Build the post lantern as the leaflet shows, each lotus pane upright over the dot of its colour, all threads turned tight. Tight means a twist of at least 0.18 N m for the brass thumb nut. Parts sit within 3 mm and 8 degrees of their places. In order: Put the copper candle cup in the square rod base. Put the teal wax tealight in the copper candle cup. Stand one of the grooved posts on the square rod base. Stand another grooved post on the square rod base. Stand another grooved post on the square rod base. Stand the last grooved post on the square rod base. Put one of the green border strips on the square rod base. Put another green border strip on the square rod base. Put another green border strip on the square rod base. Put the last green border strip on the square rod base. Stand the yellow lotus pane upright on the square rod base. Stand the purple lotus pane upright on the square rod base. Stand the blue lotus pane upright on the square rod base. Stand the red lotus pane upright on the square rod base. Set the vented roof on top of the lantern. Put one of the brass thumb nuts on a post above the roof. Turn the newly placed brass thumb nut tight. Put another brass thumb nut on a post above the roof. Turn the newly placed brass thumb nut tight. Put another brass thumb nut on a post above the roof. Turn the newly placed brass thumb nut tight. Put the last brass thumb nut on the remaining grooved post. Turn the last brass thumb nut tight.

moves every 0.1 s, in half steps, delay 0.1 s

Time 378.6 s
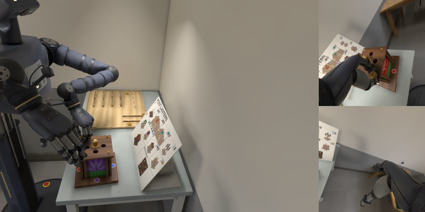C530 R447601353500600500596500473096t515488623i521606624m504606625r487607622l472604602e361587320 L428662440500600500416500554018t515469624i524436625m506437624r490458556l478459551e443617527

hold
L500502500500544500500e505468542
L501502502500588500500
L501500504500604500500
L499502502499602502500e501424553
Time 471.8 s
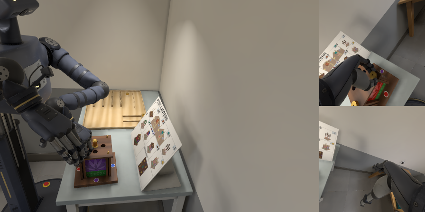C530 R447601353500600500596500473096t515488623i521606624m504606625r487607622l472604602e361587320 L434663414500600500405500531019t515470624i523437625m506436624r490460564l479461558e437628498

L501500504500606500500t500486496m500506498r500500497l501499498
L501502502500606500500t499485495i500506498l500500498
L502502501500602500500t499484495m500507498r500500497l500500498
L502500501499594502500r500499497l500500498
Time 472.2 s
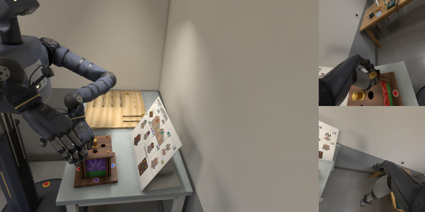C530 R447601353500600500596500473096t515488623i521606624m504606625r487607622l472604602e361587320 L434663414500600501454499589018t516469624i523437625m506436625r490460561l479460555e443620514

L502500501499586502500l500499498
L502500499498582501500
L501500498498582501500t500485495m499508497r500499498l500499498
L501500498498584501500
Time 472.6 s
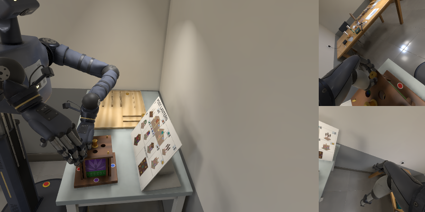C530 R447601353500600500596500473096t515488623i521606624m504606625r487607622l472604602e361587320 L434663414500600501517499598017t515469624i524438625m507436625r490459558l479460553e445612517

L501500498501592502500
L501500498501602502500t499485495r499499499l500499499e494496421
L501500498499606502500
L499500496498604501500t499487497i499505499m500506498
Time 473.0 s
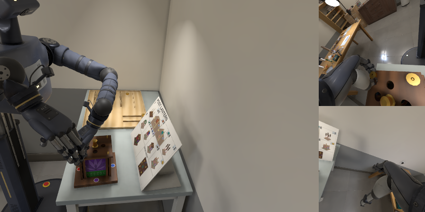C530 R447601354500600500596500473096t515488623i521606624m504606625r487607622l472604602e361587320 L435663415500600501575499566017t516469624i524438625m506436625r490458556l478459551e444613505

L497500497498576501500t499495499i499502500m500503499
L497498497500538500500t500501500i500499500m500499500r501501500l500501500
L498500499500482500500t500501500i500498500m500498500e506496515
L498502499500428500500t499502500i500497500m500496500
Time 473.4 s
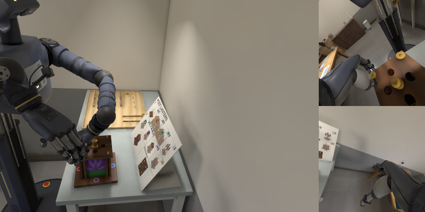C530 R447601353500600500596500473096t515488623i521606624m504606625r487607622l472604602e361587320 L435663414500600500598500518019t516471624i524437625m506436625r490458556l478458551e442611491

L498500501500402500500t499502499i500496500
L499498502499396502500e515500591
L499498502498402501500m500499500r500500501l501500501
L500500500498410501500t500501500i500499500m500499500r499500503l501501503
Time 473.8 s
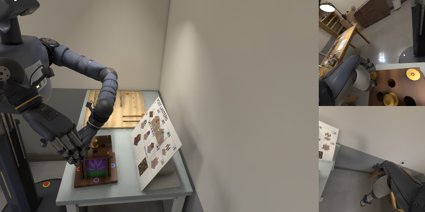C530 R447601353500600500596500473096t515488623i521606624m504606625r487607622l472604602e361587320 L435663414500600501568499573026t516473624i524433625m506432625r491459556l478459551e445612507

L498500499498414501500t500501500i500499500r499501503e499506544
L496500499498416501500t500502500i500499500r500501506l500501505e485552529
L498498501498416501500t500501501r500501505e478566512
L502500501500408500500
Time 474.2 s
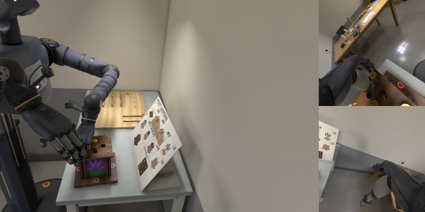C530 R447601353500600500596500473096t515488623i521606624m504606625r487607622l472604602e361587320 L434663414500600500510500600028t515475624i524432625m506431625r490460560l478460554e445614517

L502500499502402499500i500499500m500499500r500500502l500500502
L499500498500398500500r500500502
L499500498500394500500t500498500i500500501m500501501r500500503l501501503
L499500498502394499500t500495500i500504501m500504501
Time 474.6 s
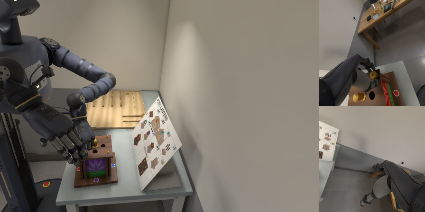C530 R447601353500600500596500473096t515488623i521606624m504606625r487607622l472604602e361587320 L435663414499600499442500582030t515475625i524431625m506431625r490460564l478460558e441624513

L500502500504394499500t500494500i500505500e467528405
L499500502504420499500i500506500m500506500e479508427
L498500501504458499500t500496499i499503499m500502499r500500499l500500499
L501500502502484499500t501491497i499504498m500504497r500500497l500499498
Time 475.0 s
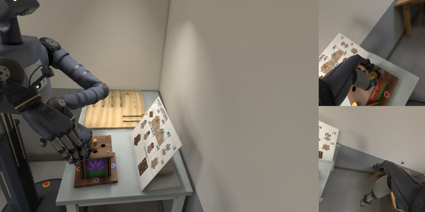C530 R447601353500600500596500473096t515488623i521606624m504606625r487607622l472604602e361587320 L434663414500600499403500524021t515471625i524436626m506435626r490460566l479461560e435631496

Lt502485495i499506497m500507496l501500497
L499500502t501488497i499504499m500505498r500500497l501500497
Lt501489497r500500497l501500497
Li499505499r500500497
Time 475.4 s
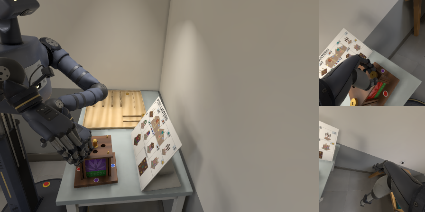C530 R447601353500600500596500473096t515488623i521606624m504606625r487607622l472604602e361587320 L434663414500600499401500517018t515469624i524437625m506436624r490460563l479461557e434631494

L502500499502530499500t501491498r500500497l500500498
L502500501500574500500r500500497l500500498
L501500502501600502500t501490497i499504499l500500498e535466588
L501500502501606502500t501487496i499504499r500499498l500499498
